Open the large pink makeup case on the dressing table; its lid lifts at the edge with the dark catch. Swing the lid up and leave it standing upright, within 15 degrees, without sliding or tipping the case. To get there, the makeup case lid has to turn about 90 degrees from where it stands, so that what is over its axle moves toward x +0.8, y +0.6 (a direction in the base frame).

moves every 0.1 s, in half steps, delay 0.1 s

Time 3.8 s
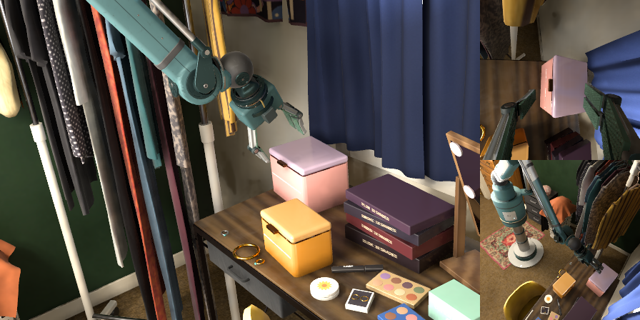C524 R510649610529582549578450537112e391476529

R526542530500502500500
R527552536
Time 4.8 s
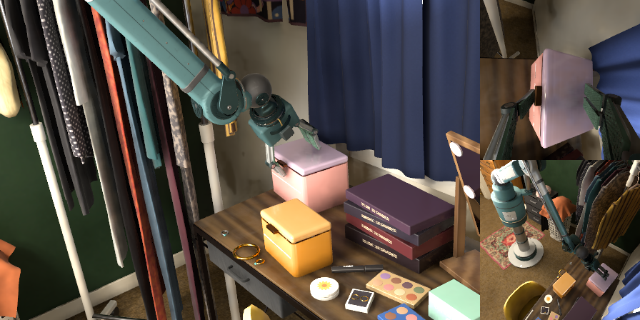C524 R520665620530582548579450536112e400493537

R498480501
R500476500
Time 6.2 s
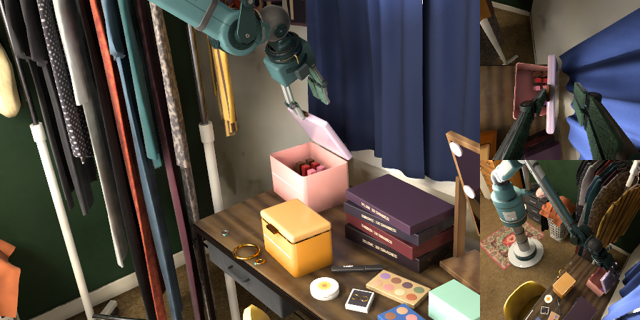C524 R533628626527585546580454538059e393480533

R546490520502500499500
R544492522
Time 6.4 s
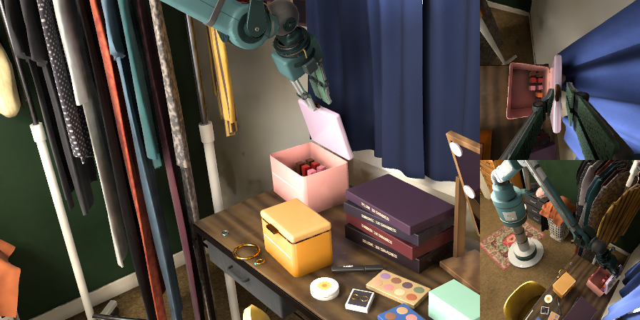C524 R539627629526585546581455538027e396485534

R537496518
R524498511
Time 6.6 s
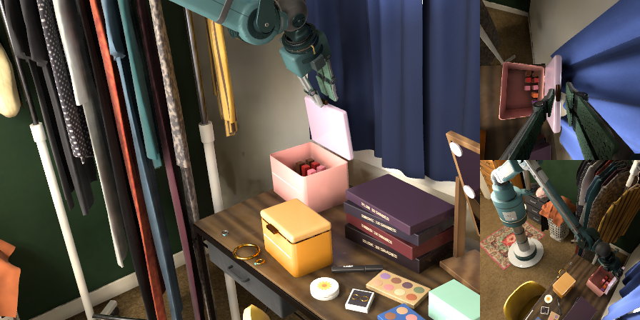C524 R544626631526585546581455538027e398488535

R512500505
hold
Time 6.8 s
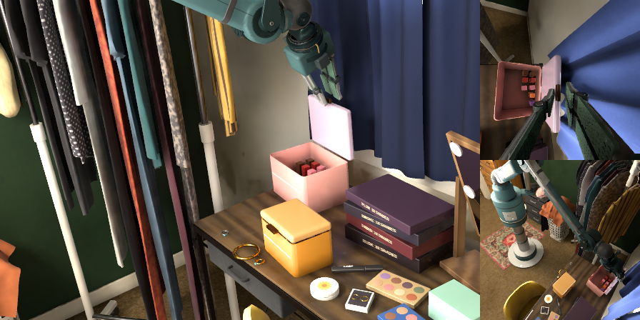C524 R545626632526585546581455538027e398489535

hold
R494494494500500500503
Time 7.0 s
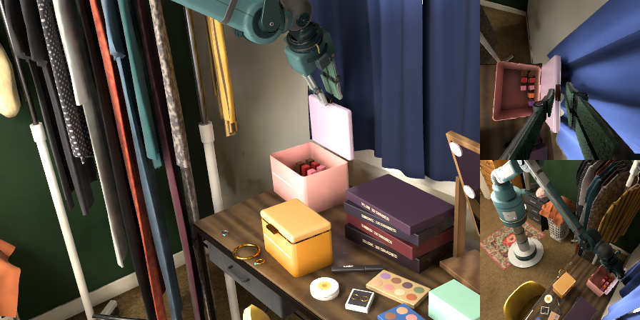C524 R545626632527585546581454537027e398489535

R485484486500500500513
R478470477
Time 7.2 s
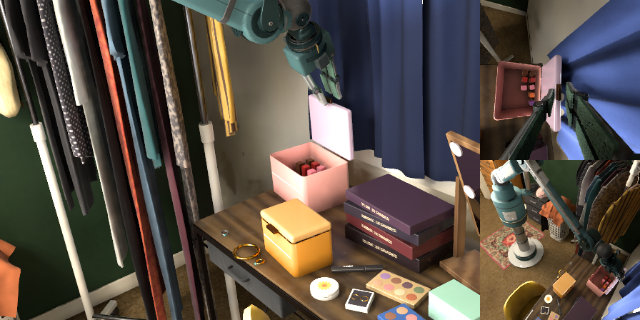C524 R544624630527585546581454537027e397486534

R475458472500500500540
R469448466501500502540
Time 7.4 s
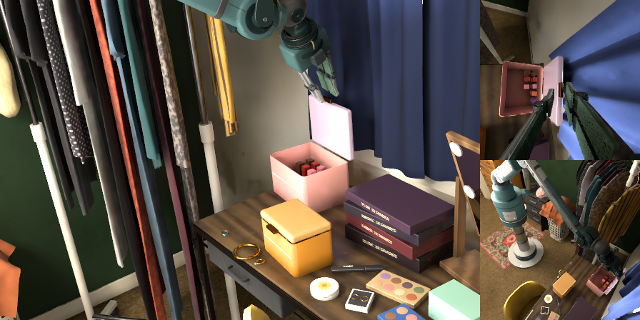C524 R541620627527584546581454537034e394481532

R465440460501500502540
R465440460498500501540
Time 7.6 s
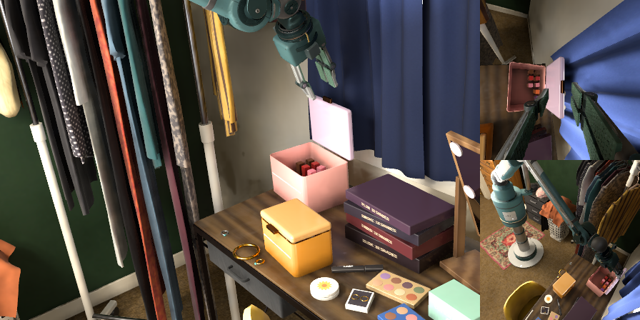C524 R537613622527584547581454537074e390474529

R468444462498500501540
R474454470501500502540
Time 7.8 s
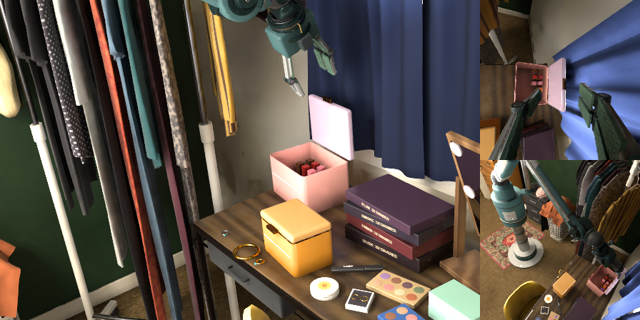C524 R533606618527584546581454537110e385468526

R480466477501500502540
R490484488499498502534
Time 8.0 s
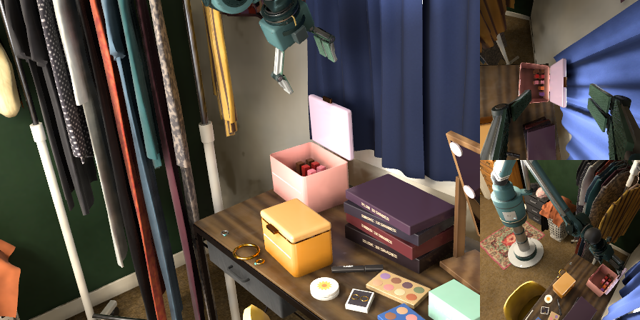C524 R531602615527584546581454537142e382464524

hold
R502502501500500500500
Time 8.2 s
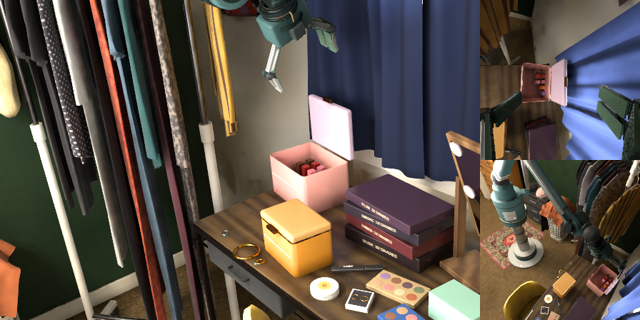C524 R530601615526585546581454537164e382464523

hold
hold
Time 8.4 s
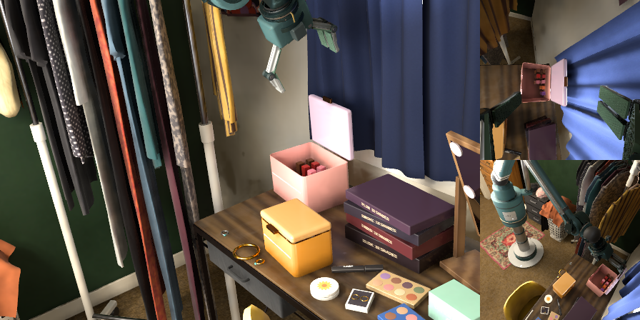C524 R530602615527585546581454537164e382464523

hold
hold
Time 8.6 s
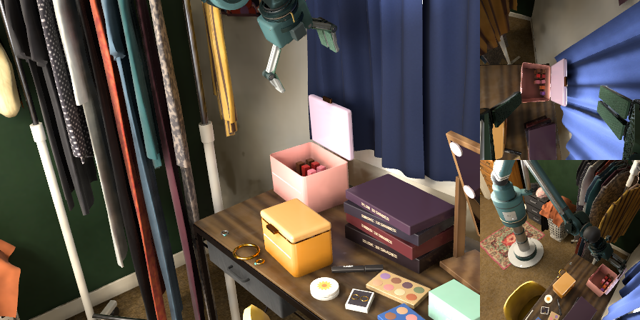C524 R530602615527585546581454537164e382464523

hold
hold
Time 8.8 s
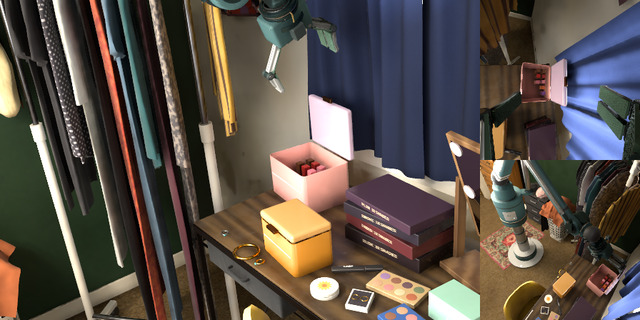C524 R531602615527585546581454537164e382464523

hold
hold
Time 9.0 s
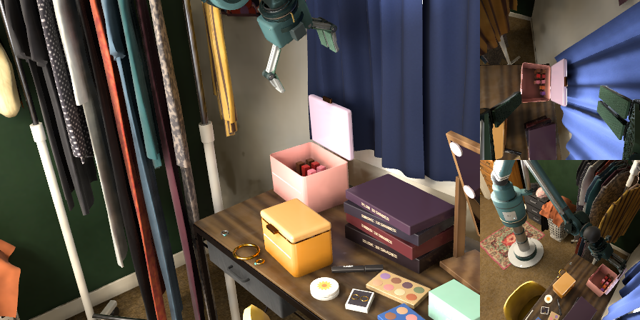C524 R530602615527585546581454537164e382464523

hold
hold
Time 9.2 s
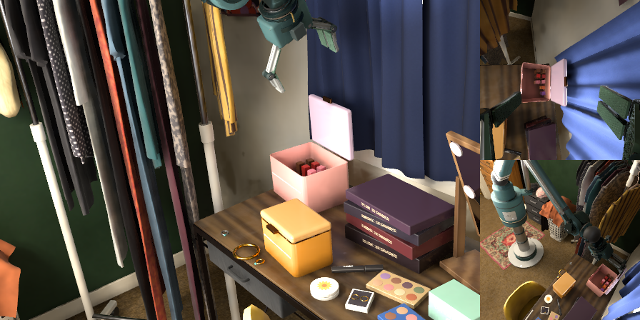C524 R530602615527585546581454537164e382464523

done
